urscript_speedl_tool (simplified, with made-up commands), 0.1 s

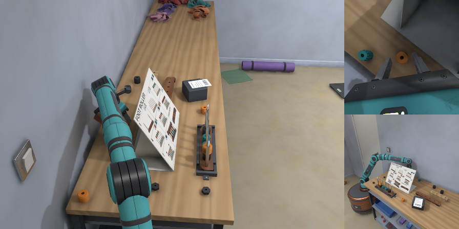R -226 900 1231, 29 91 29, 72 0 -70, 56. Base. Camera 1824, 0 58 81, 100 0 0

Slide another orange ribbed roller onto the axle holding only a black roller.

speedl(in_tool([-0.028, -0.004, 0.054, 0.00, 0.00, 0.00]), a=5)
rq_move(126)
set_base([0.000, 0.000, 0.00])
